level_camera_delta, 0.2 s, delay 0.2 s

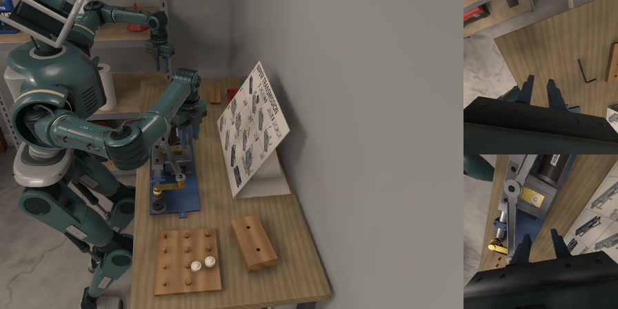R -101 766 971, 0 100 0, 69 0 73, 40. L -262 816 1503, 0 100 0, 93 0 -38, 27. Base. Camera 928, 3 65 76, 100 -4 0

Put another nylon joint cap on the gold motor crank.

R525507402500491501500 L500500500500500500500 B500500500
